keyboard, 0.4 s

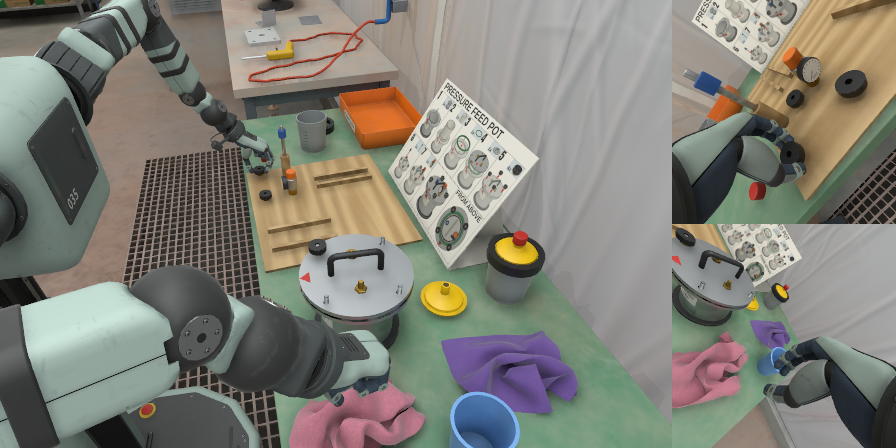R 3 459 269, 0 100 0, 84 0 55, 22, tips 13 22 105, 20 56 105, 5 56 105, -8 34 56. L -241 683 1093, -1 100 0, -99 -1 -15, 27, tips 13 -18 104, 20 -58 105, 5 -58 105, -9 -34 50. Camera 719, -2 63 77, 100 3 0

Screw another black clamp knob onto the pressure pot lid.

L> d7 r82 s7 x15 thumb 0 -1 0 ring 0 -2 -3
